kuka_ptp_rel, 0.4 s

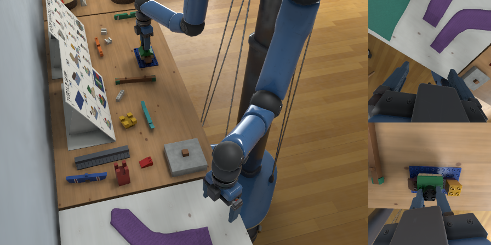R joints 86 -1 89 0 -88 -75, 103 -562 87, 0 0 -100, -20 -98 0, 30. L joints 22 23 90 0 -112 -22, 527 394 262, 0 0 -100, 0 -100 0, 94. Torso joints 817. Base. Camera 1017 788 1258, -45 -52 -73, -77 64 2

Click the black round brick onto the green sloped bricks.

R: PTP_REL {A1 -0.07, A2 0.54, A3 -2.43, A4 -0.01, A5 1.78, A6 0.06}
R: GRIP(1.5)
L: PTP_REL {A1 -0.26, A2 -0.04, A3 0.23, A4 -0.12, A5 -0.16, A6 0.22}
